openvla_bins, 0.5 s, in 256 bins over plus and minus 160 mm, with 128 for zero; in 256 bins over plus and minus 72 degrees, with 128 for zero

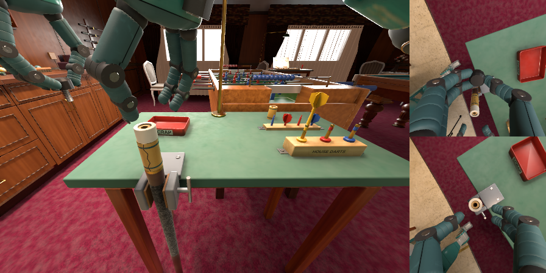R -69 -45 182, -31 73 60, 48 -43 77, 49, tips 0 -34 145, 12 33 147, -12 33 147. L -242 -96 228, 1 86 50, 35 -47 81, 17, tips 0 18 144, 12 -17 145, -12 -16 145. Base. Head -8 30. Camera 231, 0 -87 -49

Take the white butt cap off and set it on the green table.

113 153 145 128 131 128 101 128 128 128 128 128 128 128 128 128 128 128 128 128 128 128 6 128 128 128 128 128 128 128 128 128 128 128 128 128 128
